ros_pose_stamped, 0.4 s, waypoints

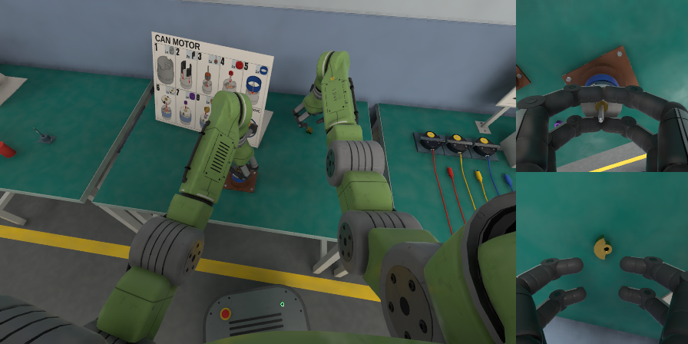R 690 -289 40, 17 3 -98, -17 98 0, 36, tips 18 -26 131, 18 26 131, -18 26 131, -18 -26 131. L 500 -11 62, 1 0 -100, -71 -70 0, 0, tips 19 7 127, 18 -6 127, -18 -6 127, -18 6 127. Base. Camera 102 -12 691, 52 -8 -85, -15 -99 0
right_pose: {position: {x: 0.6898, y: -0.2894, z: 0.0404}, orientation: {x: -0.086, y: 0.992, z: 0.010, w: 0.087}}
right_gripper: {position: 0.0355}
right_thumb: {thumb_x: 0.0183, thumb_y: -0.0258, thumb_z: 0.1308}
right_index: {index_x: 0.0184, index_y: 0.0257, index_z: 0.1306}
right_middle: {middle_x: -0.0184, middle_y: 0.0256, middle_z: 0.1307}
right_ring: {ring_x: -0.0184, ring_y: -0.0257, ring_z: 0.1308}
left_pose: {position: {x: 0.4999, y: -0.0109, z: 0.0622}, orientation: {x: -0.922, y: 0.386, z: -0.003, w: 0.001}}
left_gripper: {position: 0.0000}
left_thumb: {thumb_x: 0.0187, thumb_y: 0.0065, thumb_z: 0.1274}
left_index: {index_x: 0.0184, index_y: -0.0057, index_z: 0.1274}
left_middle: {middle_x: -0.0184, middle_y: -0.0065, middle_z: 0.1272}
left_ring: {ring_x: -0.0184, ring_y: 0.0062, ring_z: 0.1271}
base: {forward: 0.0000, left: 0.0000, turn_left: 0.000}

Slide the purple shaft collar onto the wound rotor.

right_pose: {position: {x: 0.6894, y: -0.2891, z: 0.0414}, orientation: {x: -0.086, y: 0.992, z: 0.009, w: 0.087}}
right_gripper: {position: 0.0356}
right_thumb: {thumb_x: 0.0183, thumb_y: -0.0259, thumb_z: 0.1309}
right_index: {index_x: 0.0184, index_y: 0.0261, index_z: 0.1305}
right_middle: {middle_x: -0.0184, middle_y: 0.0251, middle_z: 0.1309}
right_ring: {ring_x: -0.0184, ring_y: -0.0256, ring_z: 0.1308}
left_pose: {position: {x: 0.5002, y: 0.0027, z: 0.0976}, orientation: {x: -0.927, y: 0.374, z: -0.025, w: -0.002}}
left_gripper: {position: 0.0161}
left_thumb: {thumb_x: 0.0188, thumb_y: 0.0190, thumb_z: 0.1314}
left_index: {index_x: 0.0184, index_y: -0.0189, index_z: 0.1302}
left_middle: {middle_x: -0.0184, middle_y: -0.0187, middle_z: 0.1302}
left_ring: {ring_x: -0.0184, ring_y: 0.0182, ring_z: 0.1301}
base: {forward: -0.0001, left: 0.0001, turn_left: 0.000}
